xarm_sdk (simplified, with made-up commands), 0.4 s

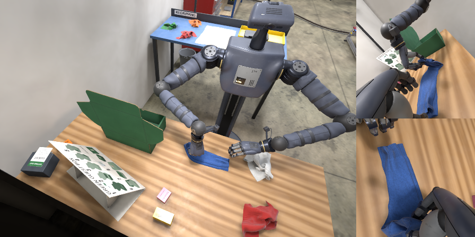R 458 -175 64, -44 -30 -85, 70 48 -53, 6, tips 10 17 124, 20 33 116, 5 42 120, -12 47 122, -28 49 110. L 430 45 92, 10 -41 -91, -23 88 -42, 56, tips 15 -12 124, 21 -83 125, 4 -83 125, -13 -83 122, -28 -84 109. Base. Camera 1003 -134 962, -62 -18 -76, -30 95 2
right.set_servo_cartesian([457.7, -174.8, 63.7, -147.9, -0.1, 124.5])
right.set_gripper_position(52)
right.move_thumb(9.8, 16.5, 124.2)
right.move_index(19.6, 33.1, 115.8)
right.move_middle(4.8, 41.7, 119.8)
right.move_ring(-12.5, 47.4, 121.8)
right.move_little(-28.0, 48.5, 109.5)
left.set_servo_cartesian([430.0, 45.4, 92.5, -155.0, -0.2, -165.4])
left.set_gripper_position(497)
left.move_thumb(15.1, -11.6, 124.3)
left.move_index(21.3, -82.8, 124.8)
left.move_middle(3.9, -82.7, 125.0)
left.move_ring(-12.6, -82.8, 121.9)
left.move_little(-27.7, -84.5, 109.1)
base.move(0.0, 0.0, 0.0)

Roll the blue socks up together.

right.set_servo_cartesian([453.8, -177.8, 60.6, -147.9, 0.0, 124.5])
right.move_thumb(9.8, 15.9, 124.0)
right.move_index(19.2, 33.2, 115.4)
right.move_middle(4.8, 41.5, 119.7)
right.move_ring(-12.5, 47.3, 121.8)
right.move_little(-27.9, 48.5, 109.5)
left.set_servo_cartesian([429.9, 45.3, 92.3, -155.0, -0.2, -165.4])
left.set_gripper_position(498)
left.move_index(20.9, -83.6, 124.7)
left.move_middle(3.8, -82.5, 125.0)
left.move_little(-27.6, -84.5, 109.1)
base.move(0.1, 0.0, 0.0)
